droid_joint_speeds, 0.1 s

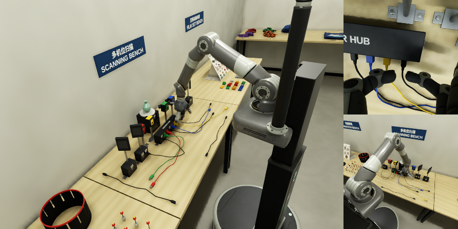R joints -2 56 -3 94 4 34 53, 644 12 53, 3 6 -100, 31 -95 -5, 18, tips 0 -22 158, 30 120 161, 0 20 160, -30 125 157. Torso joints 877. Base. Camera -272 1027 956, 60 -60 -52, -74 -67 -8

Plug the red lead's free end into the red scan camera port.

[-0.30, -0.30, 0.04, 0.34, -0.15, -0.01, -0.09, 0.89, 0.000, 0.000, 0.000, 0.000, 0.000, 0.000, 0.000, 0.000, 0.000, 0.000, 0.000, 0.000, 0.000, -0.004, 0.000, 0.00]
